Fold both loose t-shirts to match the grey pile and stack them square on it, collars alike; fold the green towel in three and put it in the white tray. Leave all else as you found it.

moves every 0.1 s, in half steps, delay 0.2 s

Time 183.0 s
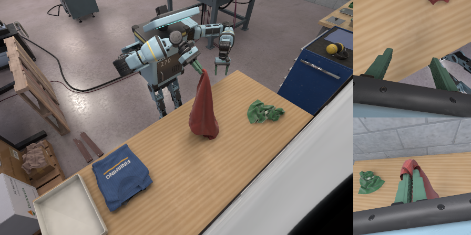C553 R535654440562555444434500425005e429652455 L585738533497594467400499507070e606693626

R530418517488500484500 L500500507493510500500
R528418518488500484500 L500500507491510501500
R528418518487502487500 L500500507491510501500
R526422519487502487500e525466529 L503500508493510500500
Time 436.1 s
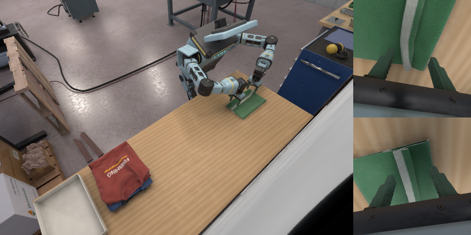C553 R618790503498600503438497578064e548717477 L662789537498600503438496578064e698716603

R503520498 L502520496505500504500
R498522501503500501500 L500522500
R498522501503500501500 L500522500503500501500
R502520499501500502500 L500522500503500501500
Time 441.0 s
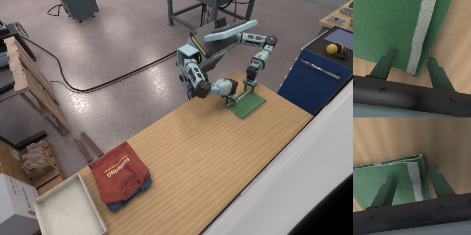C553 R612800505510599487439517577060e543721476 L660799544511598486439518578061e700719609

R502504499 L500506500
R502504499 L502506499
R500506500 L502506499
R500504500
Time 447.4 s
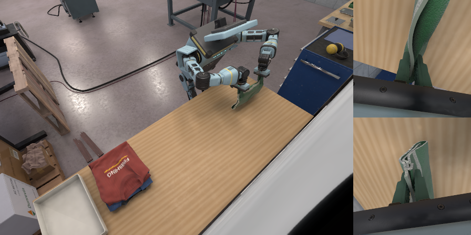C553 R621761494513598483442521579010e542701477 L670761531513598483442522578010e698702609

R481452519493522497500 L502454477492522495500
R481450519493524497500 L504450476492524495500e495478503
R480450520493524497500 L504450476493524497500
R480450520493524497500 L503450479493522497500
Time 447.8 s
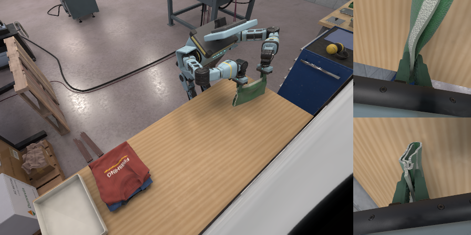C553 R617750498512596476455527585010e540694479 L671750526512596476455527585010e697698609

R481450519493522497500e499458517 L502450477492522495500
R483454518494522499500 L503454479492522495500
R489472512496514500500 L503472486496514498500
R495490503497506499500 L501490494499506498500
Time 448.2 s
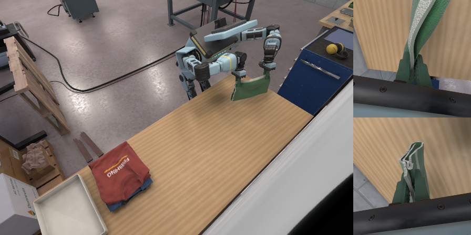C553 R613739502510595470471532590010e540686482 L671740521510595469471532590010e696695609

hold
hold
R500500500
hold
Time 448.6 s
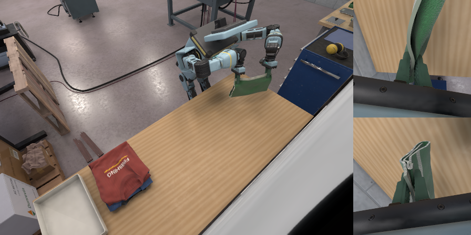C553 R611736503509594467477534591010e540683483 L671736519509594467477534591010e696694609

hold
hold
hold
hold
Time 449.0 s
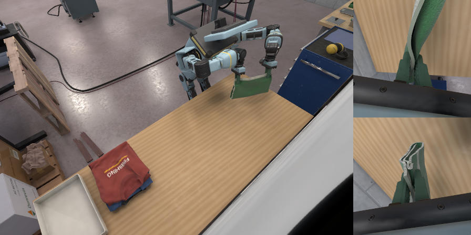C553 R611736503509594467477534591010e540683483 L671736519509594467477534591010e696694609

hold
hold
hold
hold
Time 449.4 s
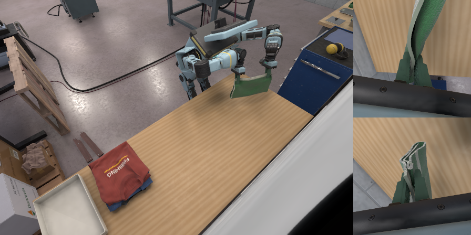C553 R611736503509594467477534591010e540683483 L672736519509594467477534591010e696694609

hold
hold
hold
hold
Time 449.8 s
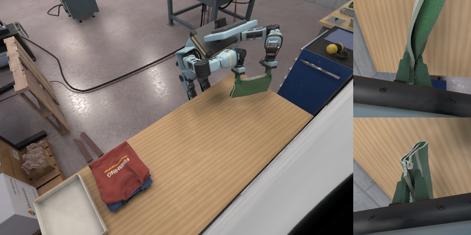C553 R611736503509594467477534591010e540683483 L672736519509594467477534591010e696694609

hold
hold
hold
hold
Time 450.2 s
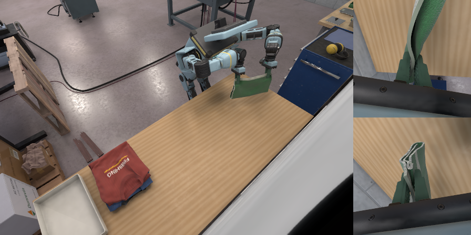C553 R611736503509594467477534591010e540683483 L672736519509594467477534591010e696694609

hold
hold
hold
hold
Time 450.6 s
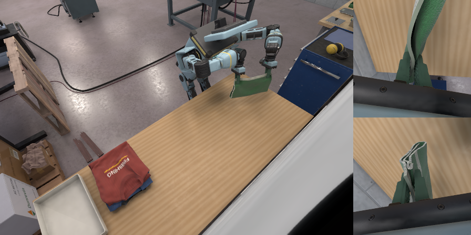C553 R611736503509594467477534591010e540683483 L672736519509594467477534591010e696694609

hold
hold
hold
hold
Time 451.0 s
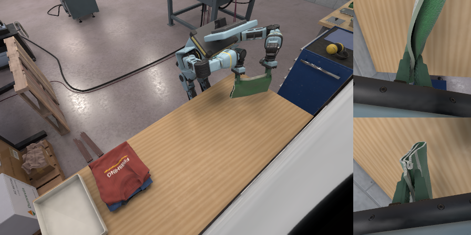C553 R611736503509594467477534591010e540683483 L672736519509594467477534591010e696694609

hold
hold
B500499500
B500497500
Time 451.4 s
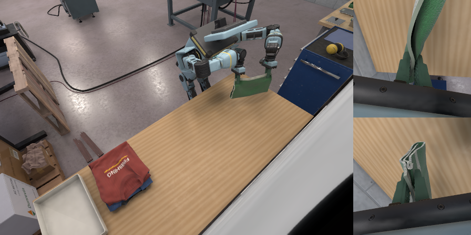C553 R611736503509594467477534591010e540683483 L672736519509594467477534591010e696694609

B500495500
B500494500
B500493500
B500491500
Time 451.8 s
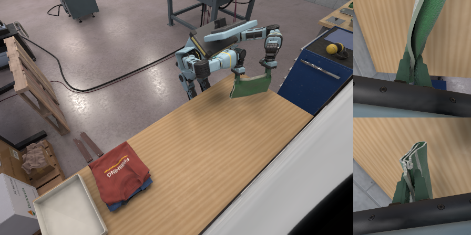C553 R611736503509594467477534591010e539683482 L671736519509594467477534591010e695694608

B500489500
B500488500
B500487500
B500485500
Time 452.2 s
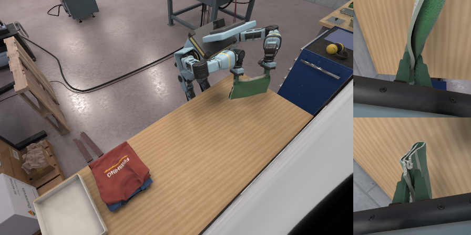C553 R608736501509594467476534591010e536683480 L668736516509594467477534591010e692694606

B500484500
B500482500
B500481500
B500479500
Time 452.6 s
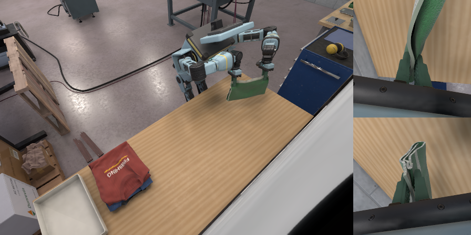C553 R603736497509594467477534591010e532683476 L663736512509594467477534591010e687694602

B499478500
B499477500
B500476500
B500474500
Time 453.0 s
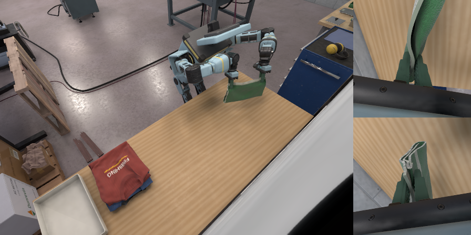C553 R596736491509594467476534591010e525683471 L656736507509594467477534591010e680694596

L502500499 B500473500
B500472500
B500471500
B499470500
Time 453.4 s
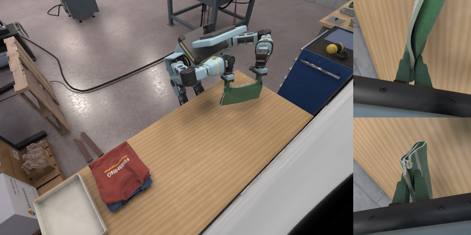C553 R587736484509594467477534591010e516683464 L648736500509594467477534591010e672694589

B499469499
B500467499
B500466500
B500466500
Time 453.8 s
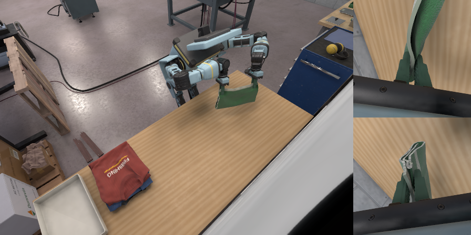C553 R577736476509594467477534591010e506683456 L637736492509594467477534591010e662694581

B499465500
B499464500
B500463500
B500463500
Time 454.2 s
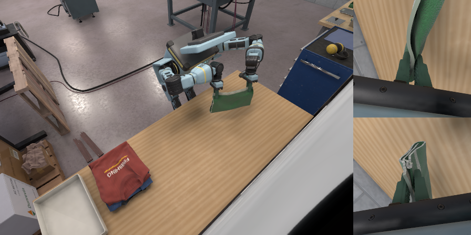C553 R566736467509594467477534591010e494683447 L626736483509594467477534591010e650694572

B500462500
B499461500
B499461500
B500460500
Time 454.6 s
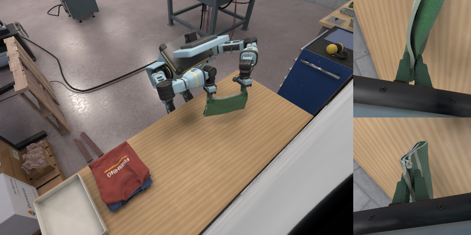C553 R553736457509594467477534591010e482683437 L613736473509594467477534591010e638694562

B500460500
B500459500
B499459500
B499459500
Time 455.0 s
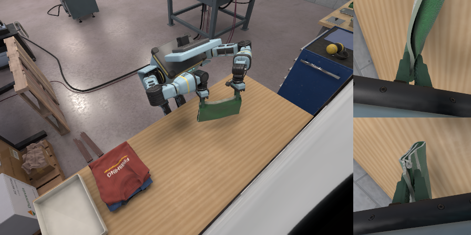C553 R540736446509594467477534591010e468683426 L600736462509594467477534591010e624694551

B499459500
B500458500
B500458500
B500458499
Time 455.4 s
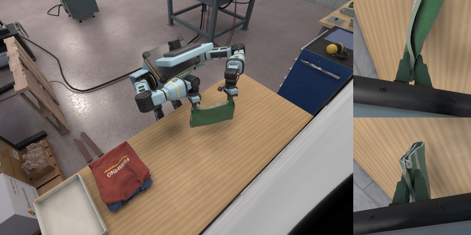C553 R525736436509594467477534591010e454683415 L586736451509594467477534591010e610694541

B499459499
B499459500
B500458500
B500458500
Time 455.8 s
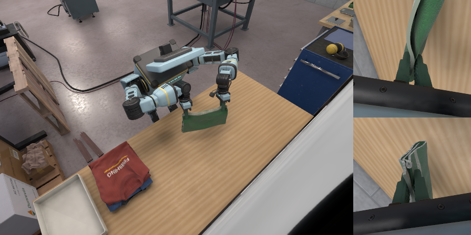C553 R511736424509594467477534591010e440683404 L571736440509594467477534591010e596694529

B499459500
B499459500
B500460500
B500460500
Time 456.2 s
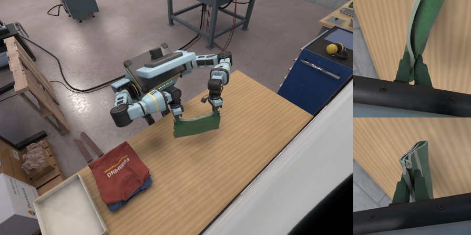C553 R497736413509594467477534591010e426683393 L557736428509594467477534591010e582694518

B500461500
B499461500
B499461500
B500462500
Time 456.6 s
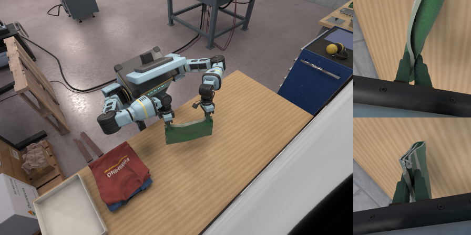C553 R484736402509594467477534591010e412683382 L544736418509594467477534591010e568694507

B500463500
B500464500
B499464500
B499464500
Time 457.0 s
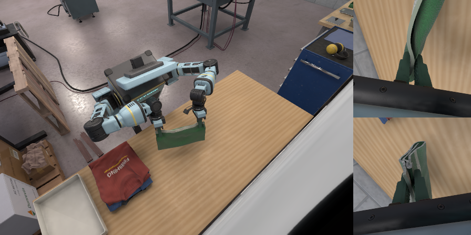C553 R471736392509594467477534591010e399683372 L531736408509594467477534591010e556694497

B500466500
B500467500
B500468499
B499469499
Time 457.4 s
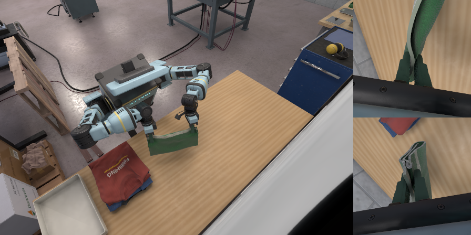C553 R458736383509594467477534591010e387683363 L519736398509594467477534591010e543694488

B499470500
B500471500
B500472500
B500473500
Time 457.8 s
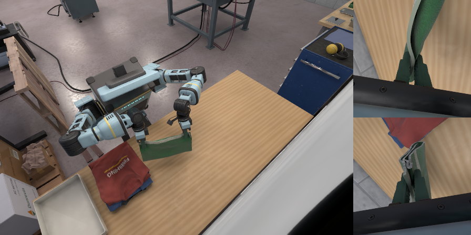C553 R448736374509594467477534591010e376683354 L508736390508594467477534591010e533694479

B500474500
B500476500
B499477500
B499479500
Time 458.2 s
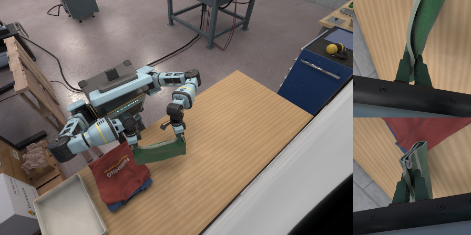C553 R439736367509594467477534591010e367683347 L499736383508594467477534591010e524694472

B500480500
B500481500
B500482500
B500484500
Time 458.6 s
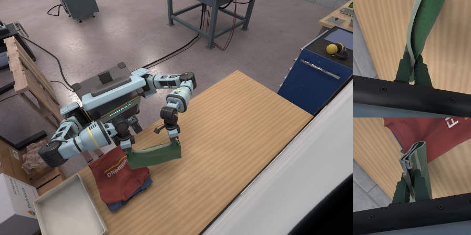C553 R431736361509594467477534591010e360683341 L491736377509594467477534591010e516694466

B500485500
B500487500
B500488500
B500489500
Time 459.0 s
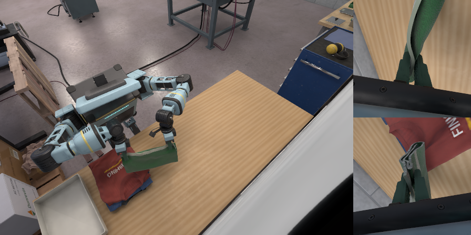C553 R426736357509594467477534591010e354683337 L486736372509594467477534591010e511694462

B500491500
B500493500
B500495500
B500496500
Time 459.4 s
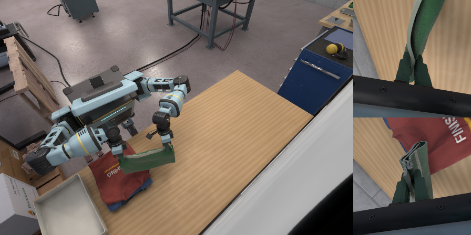C553 R422736354509594467477534591010e351683334 L482736369509594467477534591010e507694459

B500497500
hold
hold
hold
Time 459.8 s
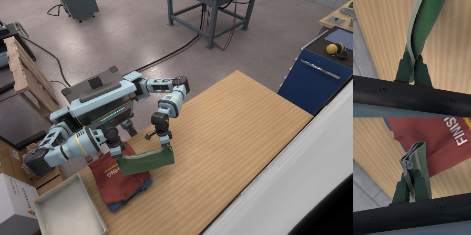C553 R421736353509594467477534591010e349683333 L481736368508594467477534591010e506694458

hold
B500498497
B502494489
B503488477
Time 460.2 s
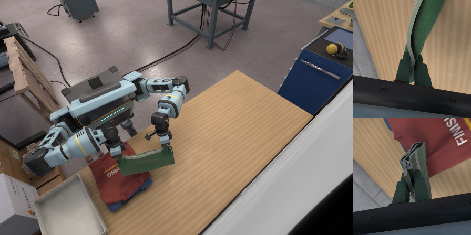C553 R421736353509594467477534591010e349683333 L481736368508594467477534591010e506694458

B505482466
B506477456
B507472448
B508468440
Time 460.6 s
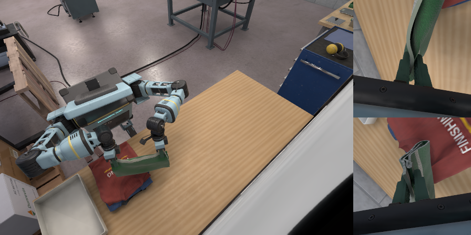C553 R412736347506594467482534592010e339683331 L473736358506594466483534592010e502694446

B508466436
B508465432
B508464431
B508464431
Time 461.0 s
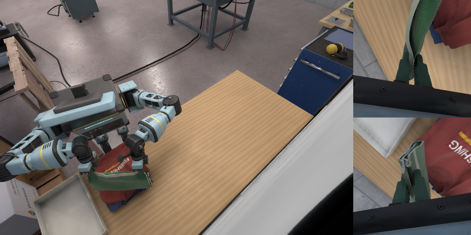C553 R383736330501594466499534594010e309683328 L445736332501594466499534594010e490694413

B508465434
B508468438
B507471445
B506475453
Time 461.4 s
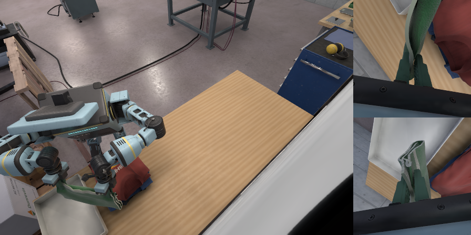C553 R346736319494594467518534592010e273683331 L407736307494594467518534592010e467694377

B505480462
B503486473
B502492483
hold
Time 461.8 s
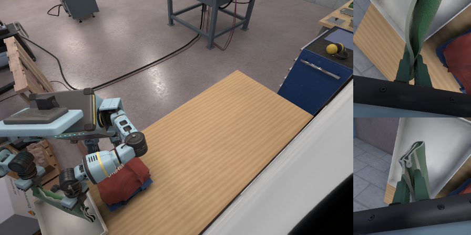C553 R318736315489594468531534589010e248683338 L377736295489594468531534589010e447694356

hold
hold
hold
hold
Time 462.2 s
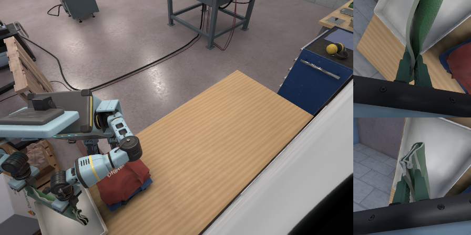C553 R313736315488594468534534588010e243683340 L372736293488594468534534588010e443694352

hold
L500500500
hold
hold
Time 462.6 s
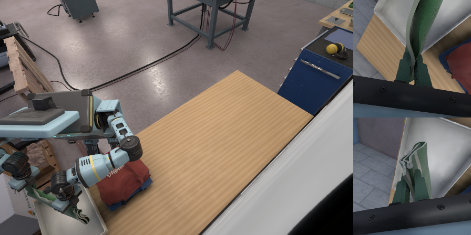C553 R313736315488594468534534588010e244683340 L372736293488594468534534588010e443694352

hold
R499502498497510499500 L488502484497510499500
R497506499494518502500 L476506470493518500500
R497506499492522503500 L470508464491520501500
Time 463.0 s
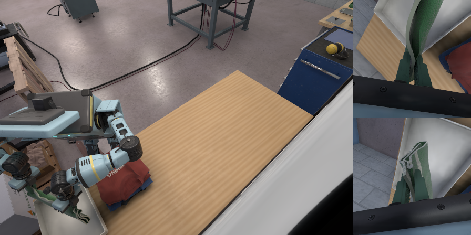C553 R313736315488594468534534588010e244683340 L372736293488594468534534588010e443694352

R496506498491522501500 L470506464492522503500
R496506498491522501500 L472504463492522503500
R497506499491520501500 L472504463491522501500
R497506499494520502500 L470506464491522501500
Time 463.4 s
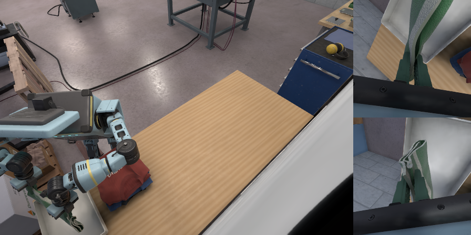C553 R313737315482592466546539580009e246682340 L366737286483592466545538581010e439696348

R496506500494522502500 L470506464491522501500
R497506499491522501500 L470506464491520501500
R497506499491522501500 L470506464491520501500
R497506499491522501500 L471506466492522503500
